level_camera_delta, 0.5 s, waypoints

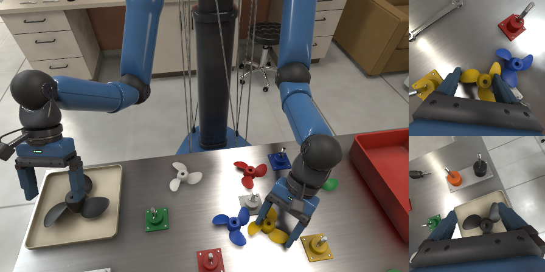R -330 488 264, -2 86 -52, -100 0 5, 94. L 161 605 227, -32 87 -38, -77 0 64, 72. Camera 631, -1 75 66, 100 1 0

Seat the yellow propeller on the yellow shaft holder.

R500500500 L528451489500494500492
